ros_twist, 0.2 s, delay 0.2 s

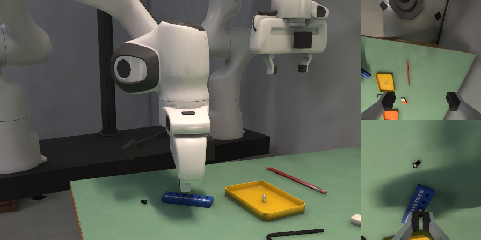R 627 -120 35, 0 0 -100, -93 38 0, 6. L 543 197 225, 0 0 -100, 0 100 0, 80. Camera 1219 -450 294, -86 47 -21, 48 88 0

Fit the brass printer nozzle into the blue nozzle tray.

right_twist: {linear: {x: -0.002, y: -0.002, z: -0.010}, angular: {x: 0.00, y: 0.00, z: -0.69}}
right_gripper: {position: 0.000}
left_twist: {linear: {x: 0.000, y: 0.000, z: 0.000}, angular: {x: 0.00, y: 0.00, z: 0.00}}
left_gripper: {position: 0.080}
